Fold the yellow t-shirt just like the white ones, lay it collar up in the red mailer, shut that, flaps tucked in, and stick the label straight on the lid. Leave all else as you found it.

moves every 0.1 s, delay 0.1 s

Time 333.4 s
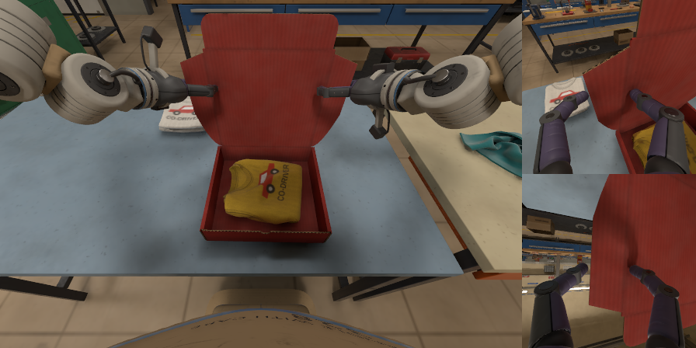C552 R538559355474542587404500471051t500465646i500533646e610517282 L458559357530542586594499467057t500538646i500464647e386509285 E500552

R497498497500503500500t500511498i500484497 L502498497t500496500i500503500
R497498497t500499501i500504501 L503498497500498500500t500496499i500506499
R497498497500503500500t500497501 L502499497500497500500t500492499i500512498
R497499497500505500500t500497501i500510502 L502499497500495501500t500489498i500518496
R496499496500507500500t500501501i500503502 L502499496500493500500t500488498i500519496
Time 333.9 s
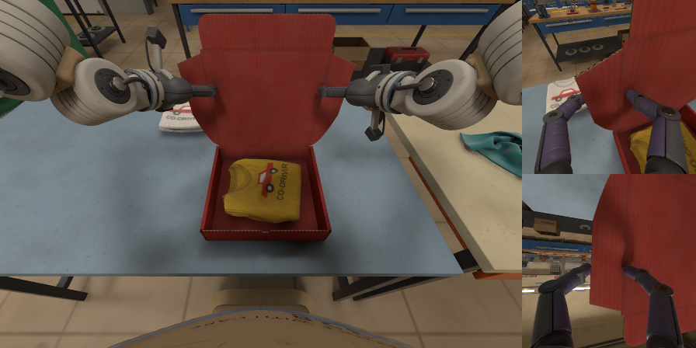C552 R537559354479542588403500477052t500465646i500533647e605514285 L459559356524543587596500473039t500529645i500473645e391505287 E500552

R497499496499508500500t500504500i500495500e470482510 L503499496500491500500t500488498i500518496
R497499496500509500500t500510498i500485497 L503498496500491500500t500492499i500512498
R497499496500509500500t500516496i500479494 L503498497500491500500t500497500i500506499
R496499496500509500500t500516496i500481494e465483507 L503498497500491500500t500503501i500498501
R495499496500509500500t500517496i500486496e463482504 L504498497500491501500t500506502i500494502e539487502
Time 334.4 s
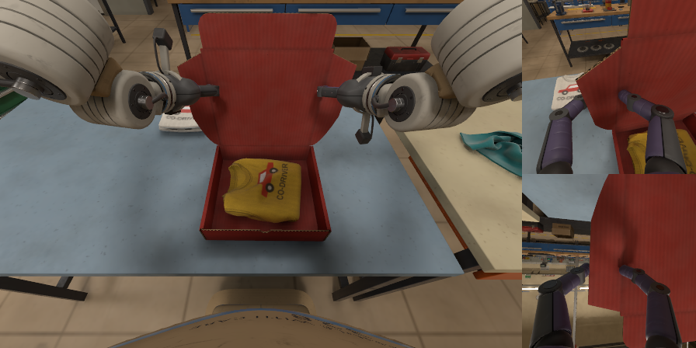C552 R536559353491542590400500490034t500468646i500518643e589504289 L460559355513543589599499486028t500522644i500476645e406499289 E500552

R495498496500508500500e464484503 L504498497501491500500t500506502i500497501e540487500
R495498497500507500500e469487501 L503498497501492500500t500505502e534490499
R495498498500506500500i500496500e474490500 L503498497500493500500t500503501i500502499
R495499497500506500500e476492499 L504498497500494500500t500497500i500510498e525494497
R496499497500505500500e477493498 L504498498500494500500t500491498i500519496e525494496
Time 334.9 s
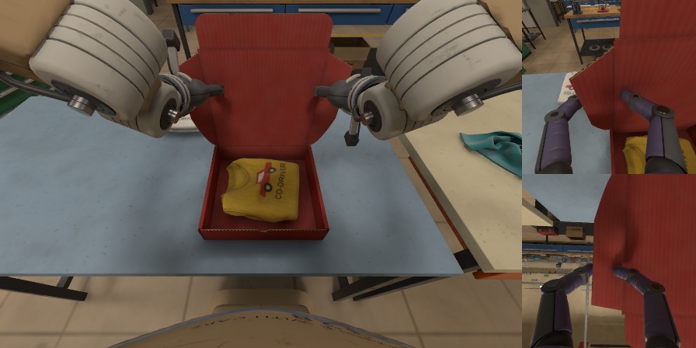C552 R535559352502542591400500502025t500472645i500513642e574497289 L461559354502542591600499498041t500525645i500467647e421494288 E500552

R496498497500505500500i500496499e479493498 L504499498500494500500t500488497i500524494e523495496
R495498497500505500500e479495498 L505499497500495500500e522496496
R494498498500505500500e479495497 L506499497500495500500t500493498i500521494e521497496
R494499498500505500500e480495497 L505498498500495500500t500498500i500514497e520498496
R494499497t500516497i500494499e485496497 L504499498t500498500i500513497e515497496
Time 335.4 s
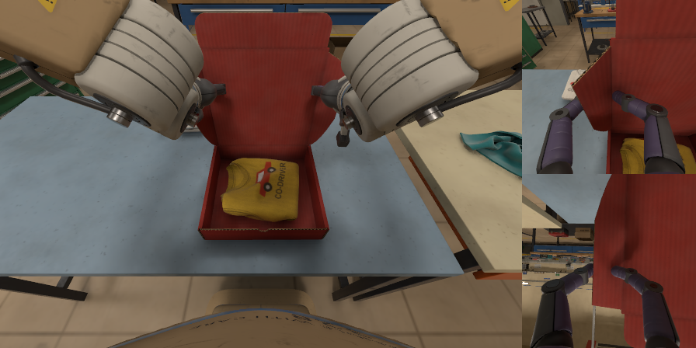C552 R534559352511542590401500512021t500473645i500511642e563493287 L462559353493542590600500508014t500512642i500481644e432491285 E500552

Re491496497 L505499497t500501501i500508498e510497496
R495499497t500515496i500494498 L505499497t500499500i500512497e508497496
R495499498t500514496i500493498e493496496 L505499497t500501500i500509497e508498496
R495499498t500513496i500494498e493495495 L505499498t500499499i500512496e506499498
R495498498i500495499e494496496 L504499498t500498499i500513495
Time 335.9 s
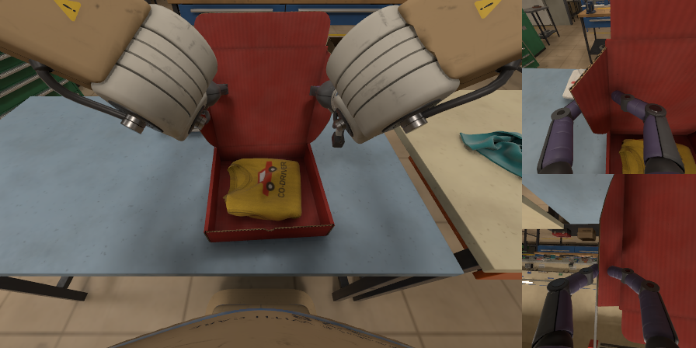C552 R533559352511542590401500512002t500484644i500503640e559491285 L464559353493542590600500508011t500511642i500483644e436489282 E500552

Rt500510497i500495499e497498498 L503499498t500495499i500516495
Ri500494499 Lt500495499
R498499498t500509497i500494498
Rt500509498i500495498 Lt500496500i500512496
Rt500507499i500498500 Li500513496
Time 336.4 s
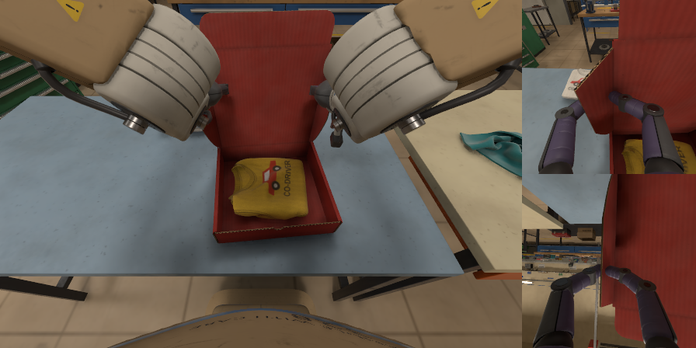C552 R532559351511542590401500512000t500486644i500502641e558490284 L464559353493542590600500508003t500507642i500488644e436489282 E500552

Rt500505499i500500501 Lt500496499
Rt500503499i500503501 Lt500496499
Rt500501500i500504502 Lt500498500i500510497
Rt500499500i500506502 Lt500499500i500506498
Rt500499501i500511504 Lt500500499i500501500
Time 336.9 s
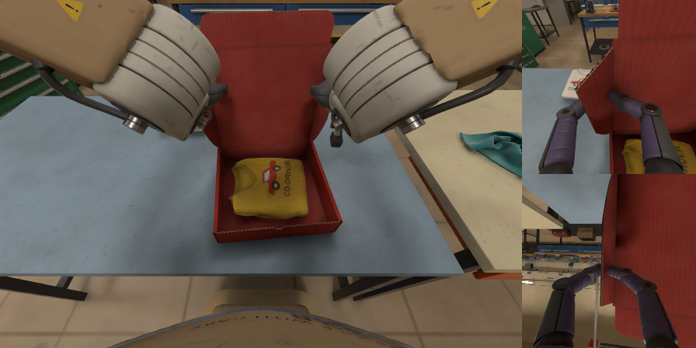C552 R532559352511542590401500512005t500484646i500506644e558490284 L464559353493542590600500508003t500507643i500487645e436489282 E500552

Ri500509503 Lt500502500i500499500
Lt500504500i500497500
Rt500504499
hold
Rt500505498 Li500501499
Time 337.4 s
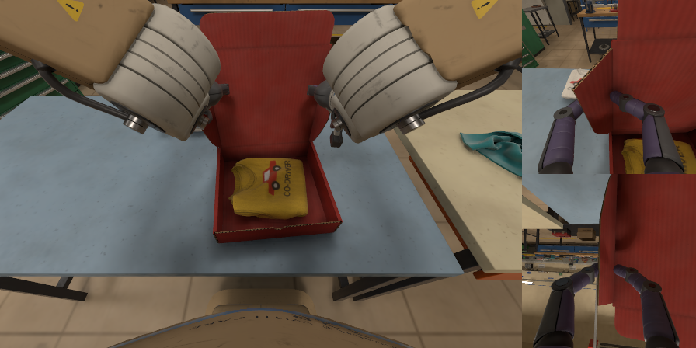C552 R532559352511542590401500512016t500482647i500515646e558490284 L464559353493542590600499508010t500509642i500483645e436489282 E500552

Rt500505498
Rt500506498 Lt500502501
Lt500503501i500502499
Rt500506498 L500498498t500506503i500501500
L500498496t500503502i500505499
L500498494500499500500t500499501i500510498e508497495
Rt500505498 L500499493t500497500i500511497e509497495
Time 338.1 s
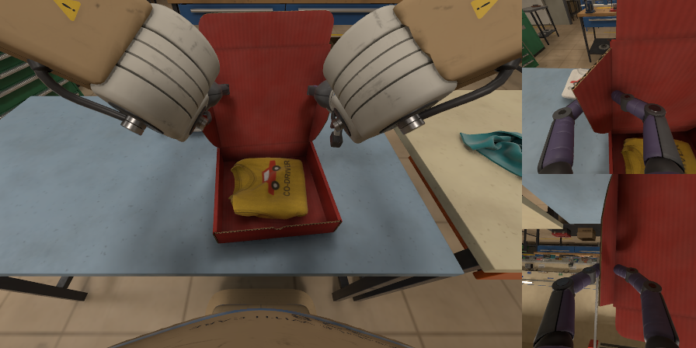C552 R532559351511542590401500512014t500484646i500515646e558490284 L464559352493542590600499508011t500511644i500484645e437488281 E500552

L500498492500498501500t500496499e507499498
L500498492t500497499i500510497e506501499
L501498492t500497499e506500497
L501498491500499500500e508498494
L500498491500498500500i500509497e510497493
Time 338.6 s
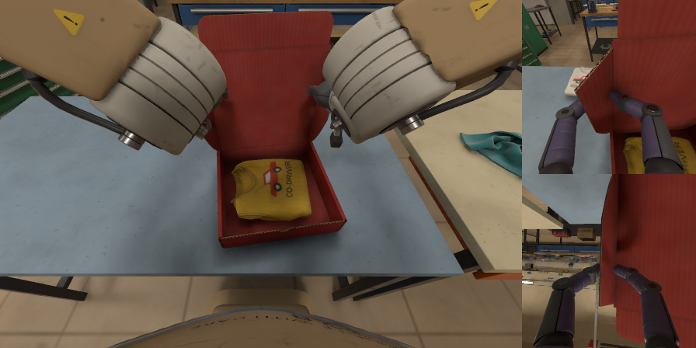C552 R532559351511542590401500512013t500485646i500515646e558490284 L464559348490542590599500511003t500508643i500487645e441486278 E500552

L500498492t500498500e510496492
L500498493e508497493
L500498493500499500500
Rt500504499 L500498495i500507498
L500498497t500499500i500505498
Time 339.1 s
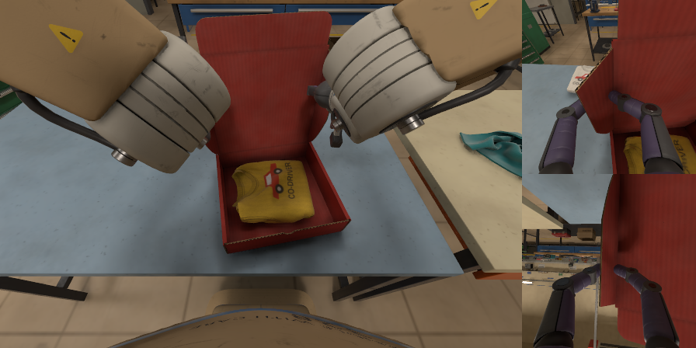C552 R532559352511542590401500512013t500485646i500515646e558490284 L464559345489542590599500512003t500507643i500487645e444484275 E500552

Lt500501501i500504499
Lt500502501i500502499
Rt500503499 Lt500499500i500506498
Lt500497498i500510496
Lt500497499i500511496
Rt500502499 Lt500497499i500511496
hold
Rt500502500 Lt500497499
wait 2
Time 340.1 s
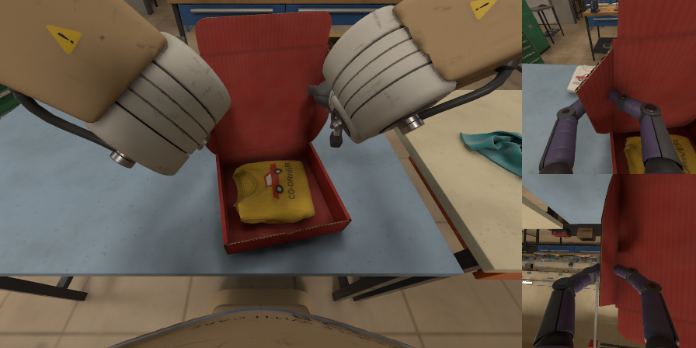C552 R532559352511542590401500512014t500484646i500515646e558490284 L464559345489543590599500512003t500507644i500488645e444484275 E500552

hold
R496499497499500500500t500501499i500502500
R494499496t500500499i500503500e495497497
R493499496499499501500t500500498e493495494 L500498500
R495499496t500500498i500503500e494495494 L500498501
R496499495500499500500e494496495 L500498502500501500500
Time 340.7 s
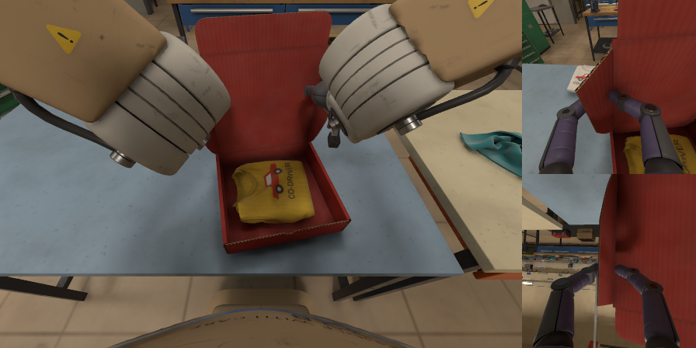C552 R530559351511543590401500512020t500481646i500517646e555488282 L463559345489543590599500512002t500507644i500488645e444484275 E500552

R496499494t500501498i500502500e493496495 L500498503
R495499494500499500500t500502499 L499498503501502500500
R495499493t500502499i500502500 L499498504
R495498493500499500500e496498497 L500498504500502500500
R495498494500499500500t500502499i500503500e494496495 L500498504
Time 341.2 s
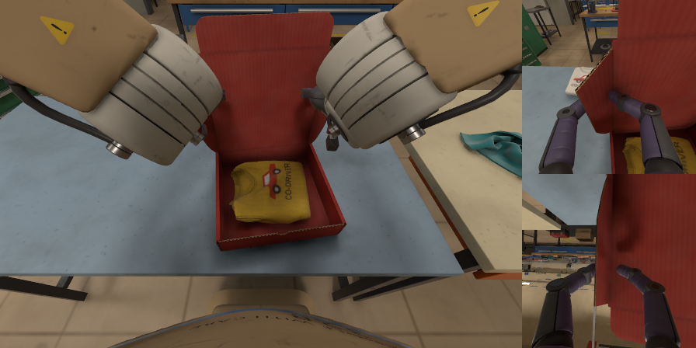C552 R529559348509543590401500510026t500477646i500520647e552486279 L463559348492542590600500509002t500507644i500488645e441484277 E500552

R494499494500499500500t500503499i500502500e495497496 L500498504500501500500
R494499494500499500500t500503499i500502500e496499498 L500499504500502500500
R494499494 L500499504500502500500
R494499494500499500500i500501500 L500498503
R495499495500498500500t500505498 L501498502500501500500
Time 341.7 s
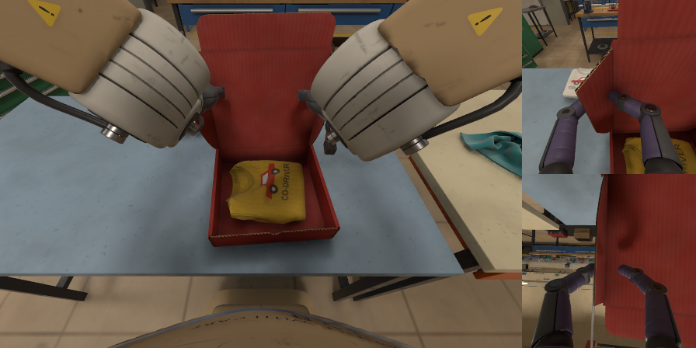C552 R527559346508542590400500509031t500475646i500522647e549485277 L463559350495542590600500506002t500507644i500488645e437485278 E500552

R495499496 L501498502
R495499496t500506498 L501498501501501500500
R495499497499499500500 L501498500
R495499497t500506499 L501498500500500500500
R496499498500499501500t500507499
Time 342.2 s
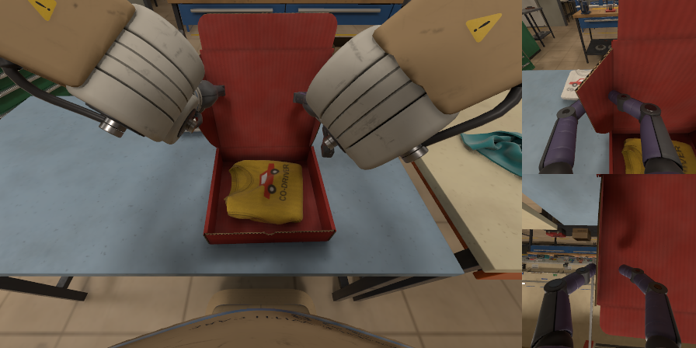C552 R525559345507543590400500507031t500475646i500523647e548485277 L463558351497542591600500504002t500507644i500488645e436485279 E500552

R495499498
R495499498500498500500
R495499499t500507498
R495499499
R495499499
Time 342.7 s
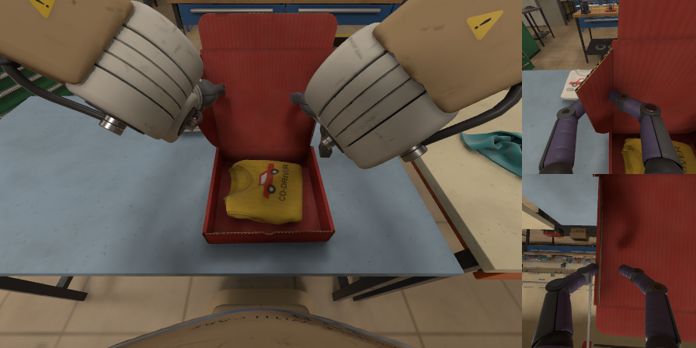C552 R523559345505543590400500506030t500476646i500523647e548485277 L463558352497542591600500504002t500507644i500487645e436485279 E500552

R495498499500499500500
R495498499500498500500
R495499499
R496499499500499501500
hold
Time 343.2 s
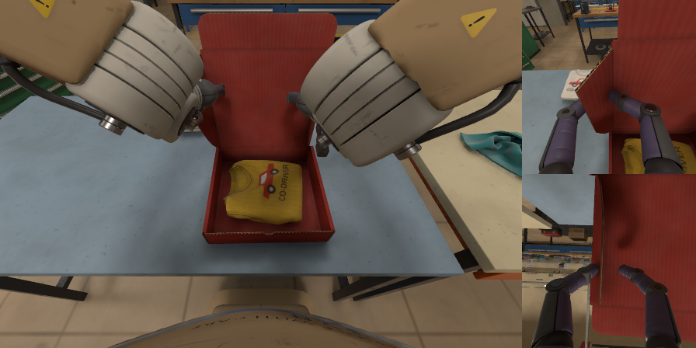C552 R521559345504543590400500504030t500477646i500523647e548485277 L463558352497542591600500504002t500507644i500487645e436485279 E500552

hold
hold
R499499497t500505499i500501500
R500499495t500503499i500502500
R502499496
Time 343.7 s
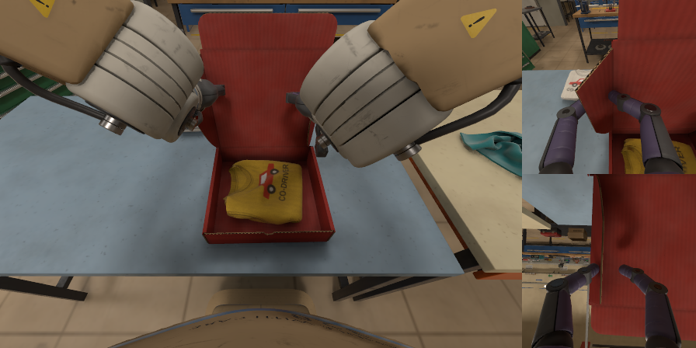C552 R521559345503543590400500504030t500477646i500524647e548485277 L463558352497542591600500504002t500507644i500488645e436485279 E500552

R504499497t500500499i500503500
R505499498i500502500
R506499498t500499499i500502500
R506499499
R506499500t500498500i500502500
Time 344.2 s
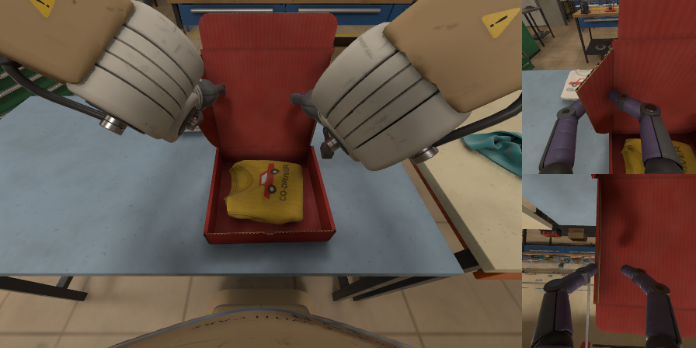C552 R524559344503543590400500504036t500474645i500526647e550484277 L463558352497542591600500504002t500507644i500488645e436485279 E500552

R505499500
R505499500t500498500i500502500
R505499501t500499500
R505499501t500498500i500502500
R505499502
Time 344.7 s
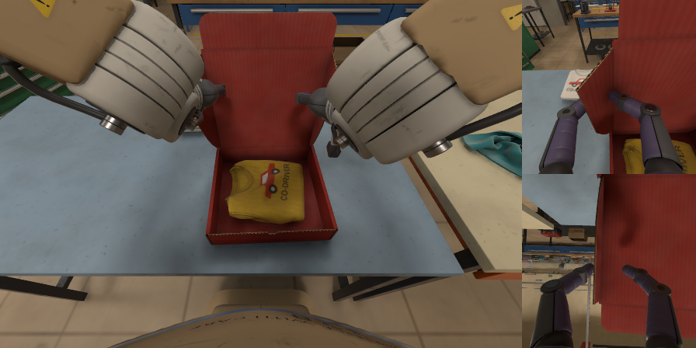C552 R527559345503543590400500504043t500469646i500529647e553484278 L463558352497542591600500504002t500507644i500488645e436485279 E500552

R505499502t500499500
hold
hold
hold
R502498500501498500500t500499501i500503500 L498499498500501500500t500498499i500505498
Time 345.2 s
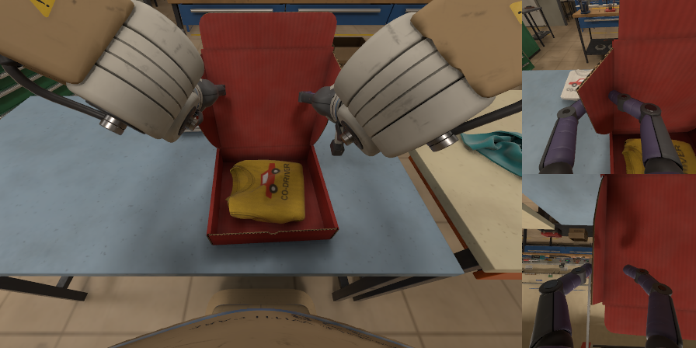C552 R528559346503543590400500503045t500468646i500530647e555485278 L463558352497542591600500503002t500507644i500488645e436485279 E500552

R504498501501497499500t500497501i500504500 L497500498500502500500t500499500i500500501
R504498501500496499500t500497500 L497500498500502500500t500502500i500498500
R504498500500496500500t500497500i500503500e515499502 L497499498500502500500t500501500i500499500
R505499500500496500500e516500502 L497499498500502500500t500503500i500498499
R505499501500496500500t500499500i500502500 L496499498500502500500t500501500i500501499
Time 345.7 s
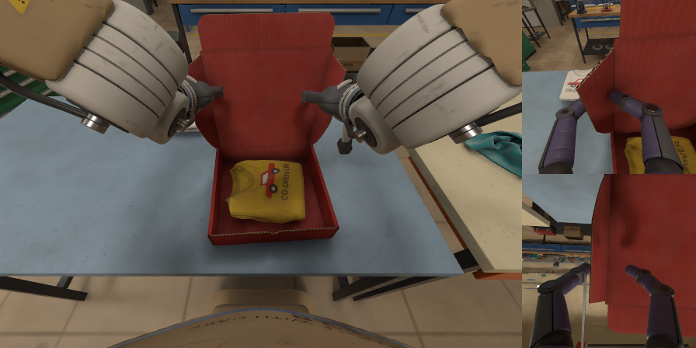C552 R530559347497542591400501497053t500464646i500534647e562485279 L462559351501542591600500499008t500510644i500485646e432485279 E500552

R504499501500496500500i500502500 L496499498500502500500t500515501i500488500
R505498501500496500500t500499500i500503500 L497498498500502500500t500513501i500491500
R504499501500496500500 L497499498500502500500t500522501i500482500
R504499501500496500500t500498500i500503500e527510506 L497499498500503500500t500512501i500489501e486505505
R504499501500496500500e528511505 L497499499501503500500t500508501e484505506
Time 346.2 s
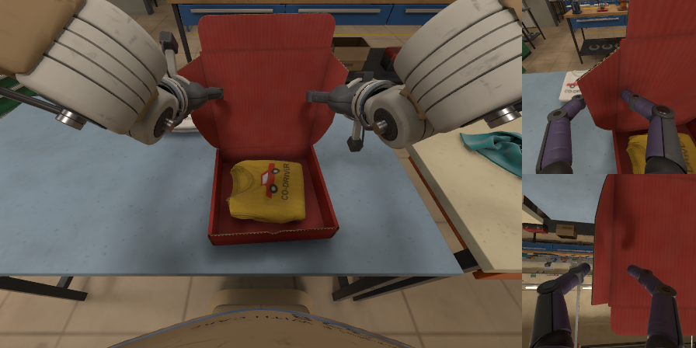C552 R532559349491542590401501490057t500463646i500537647e573487280 L460559351505543590600500495045t500531646i500469646e426485280 E500552

R505499502500496500500t500497500i500502500e527509502 L497499499500503500500t500504500i500496500
R505499502500496501500i500502500 L497498498500502500500i500498500
R504498501500496501500t500498500i500502500 L496498498500502500500t500504500i500496500
R504498501501496500500i500502500 L497499499500503500500
R503498501501496500500t500498500i500503500e527515501 L496499499500503500500t500505500i500495500e482507505
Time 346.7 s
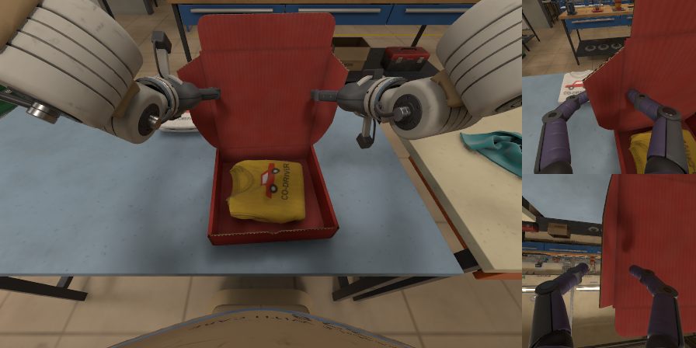C552 R535559350484542589402500482063t500460646i500539647e586491280 L459559351509542590599500490055t500537646i500464647e419486281 E500552

R503499501500496500500 L497499499500502500500e483507505
R504499502500496500500t500497500i500503500 L497499499500502500500t500505500i500495500
R504499501500496500500 L497499498500503500500
R504498501500496500500t500497500i500502500 L497499498500503500500t500505500i500494500
R503498501500496500500 L497498499500502500500i500496500
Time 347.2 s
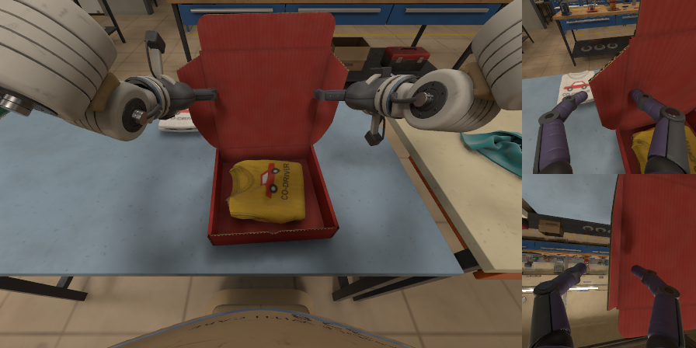C552 R537559352477542588403501475070t500456646i500543647e598497279 L457559351513543589599500485069t500544646i500457647e411488281 E500552

R504498502500495500500t500498500i500502500 L496498499500502500500t500504500i500496500e482509503
R504499502500495500500i500502500 L496499499501503500500e480510504
R503498502500496500500t500498500i500503500 L497499499501503499500
R503498502500496501500 L497499499500503499500
R503499501500496501500 L497499499
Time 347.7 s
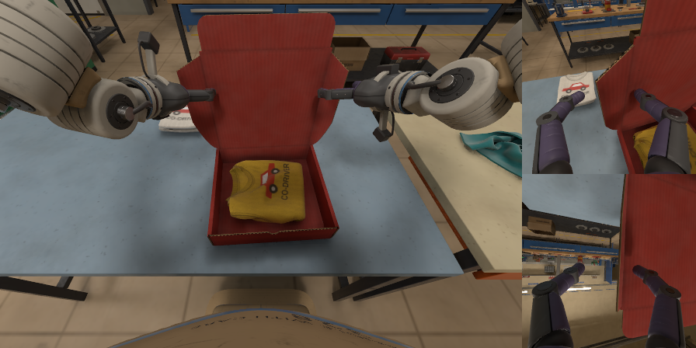C552 R539559354470543585406500467075t500454646i500545647e608503276 L455559351518542589598500480075t500546646i500455647e403491282 E500552

R503499498501497500500 L497499496500502500500
R503498494501498500500e511510496 L497499492500503500500
R502498492500498500500e511511496 L497498490500503500500
R503498491500497500500e511511495 L496498489500504500500e482508497
R504498491500497500500e511509493 L496499488500504500500e477512498
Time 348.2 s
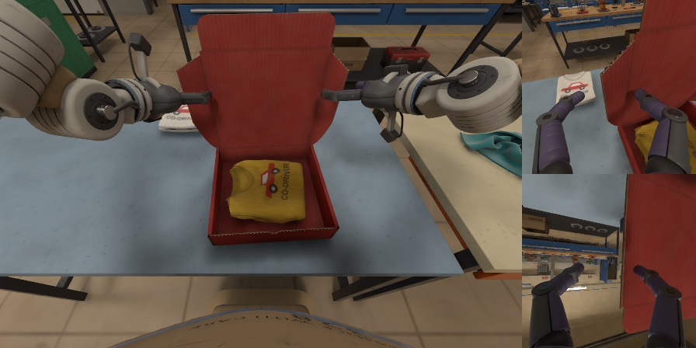C552 R541559351467542584407500463075t500454646i500546647e614508273 L454559348522542588597500475075t500546646i500455647e396493280 E500552

R503498490500497500500 L496499487500504500500e478513498
R503498491500497500500 L496498488500504500500e480510495
R503499491500497500500 L496498488500504500500
R503499492 L497499489500503500500
R502498493500499500500 L497499492500502500500
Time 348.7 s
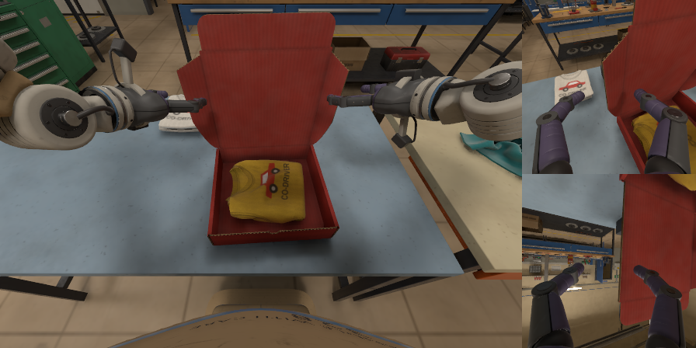C552 R543558347463542583409500459075t500454646i500546647e619511268 L452559342528542586595500469075t500546646i500455647e386497277 E500552

R501499496500499500500 L498499495
hold
hold
hold
R500498498501498499500t500501500i500498500 L498499497498499497500t500499500i500501500
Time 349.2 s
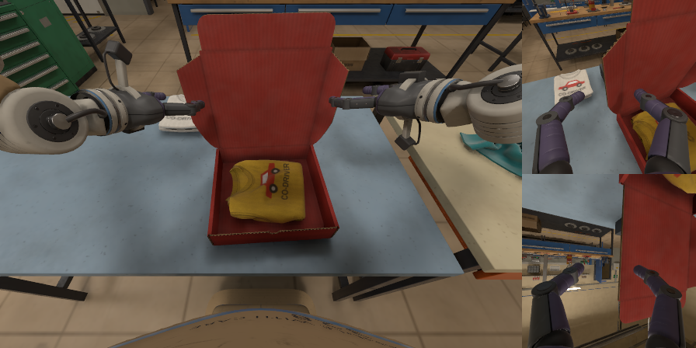C552 R543559346462542582409500458075t500454646i500546647e620512267 L452559341529543586595500468075t500546646i500455647e385497276 E500552

R501499498502496497500 L496500495496498494500i500502500
R501499499502495497500t500504500i500493500 L495501495495497493500t500495500i500507500
R502499499502495497500t500499500i500499500 L494501495494497493500t500499500i500501500
R502500498502495497500t500500499i500501500 L494501495494496492500
R502500498503494496500i500502500 L494501495494496492500t500501500i500498500
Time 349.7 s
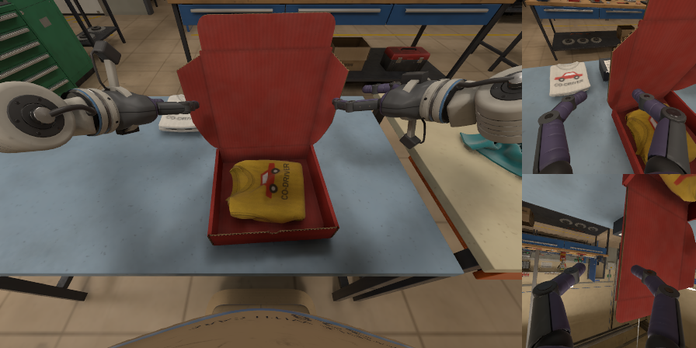C552 R544559346457542580413507451071t500455646i500543647e623516265 L449560339530547583595485474070t500544646i500458647e380499274 E500552

R502500499503494496500t500501500 L494502496493496491500
R502499499503494496500t500501500i500498500 L493502496492495490500t500499500i500502500
R501500499503493495500i500499500 L493501495492495490500i500501500
R502500499503492495500 L494501495492495490500
R502500499503492495500t500501500 L494501496491495489500t500499500
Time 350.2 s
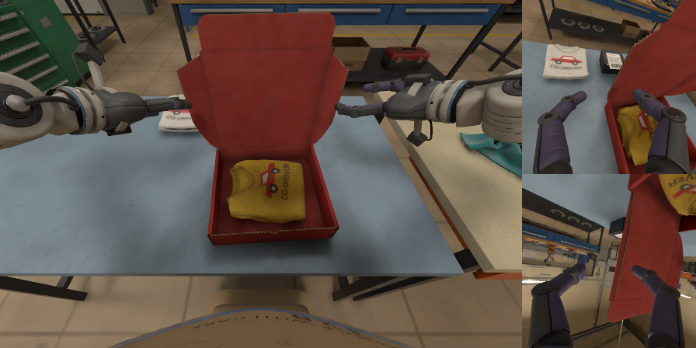C552 R545560346450541576423518439070t500456646i500543647e626519262 L446562337532554578592463487069t500544646i500458647e374502270 E500552

R502500499503492495500i500499500 L494501496491495489500i500501500
R502500499503492495500t500505500i500494499 L494501496491495488500t500496500i500507500
R502500499504492495500t500501500i500499500 L494501496491494488500t500499500i500501500e491505492
R502500499504492495500t500501500 L494501496490494488500t500499500
R503500499503492495500i500501500 L495501497490494488500i500498500
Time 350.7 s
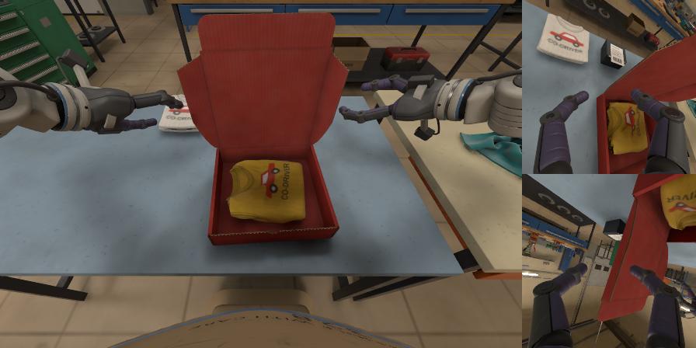C552 R546561346443542571435529430066t500458646i500541647e628522260 L443563336537559571582442506065t500542646i500460647e368506265 E500552

R503500500503491494500 L495500497490494487500
R502499500504491494500t500501500i500498500 L495500498490494487500t500499500i500502500
R501499499504492495500i500499500 L495500499490494488500i500501500
R502499500504491495500i500499500 L495499500490494487500
R502499500504491494500t500501500 L495499501490494487500t500499500
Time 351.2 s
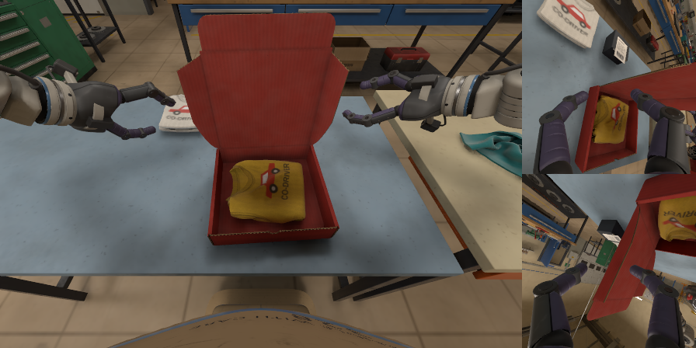C552 R547561346437544564449540423064t500459646i500540646e629523259 L440564335543562565566429525064t500541646i500460647e363511261 E500552

R501499500504492494500i500498500 L496499501490494487500i500501500
R501499501504491494500t500501500i500499500 L497499502490494487500t500496500i500507500
R501499501503491494500 L497498503490494488500t500499500i500501500
R501498500503492495500t500501500 L498498504490494488500t500495499i500506499
R500498500504492495500i500499500 L499498504491494488500t500499500i500498500
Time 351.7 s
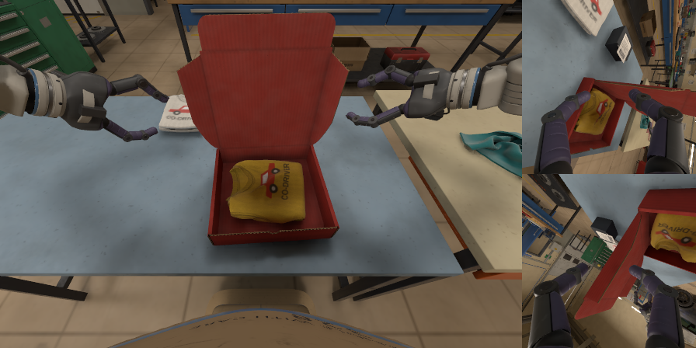C552 R548561347432547557467549420062t500460646i500539646e628522260 L439564337551563558544423546057t500538646i500464647e361515260 E500552

R500499500504492495500t500504500i500494500 L501498503491495488500t500501500
R500499501503492495500t500501500i500499500 L502498503491495488500t500501501i500498501e501501502
R500499500503492495500t500504500i500494500 L503497504492495489500i500499500
R500499500503493495500t500501500i500501500 L504497505492495489500t500499500i500502500
R499498500503494495500 L505497504492495490500i500501500
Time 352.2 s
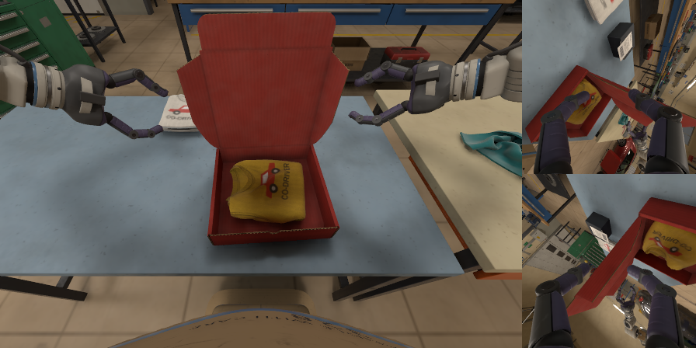C552 R548561347429550549485557419054t500464646i500535647e626520263 L441563340560560553520425563057t500537646i500463647e361516261 E500552

R498498500503493496500i500502500 L505497505493495490500t500499500i500502500
R498498500503493496500 L506497505493496491500i500501500
R498499500502494496500i500499500 L507497506493496491500t500499500i500502500
R498499500502495496500 L507497506494496492500i500501500
R498499500502495496500t500501500 L507497506495496492500t500499500i500502500
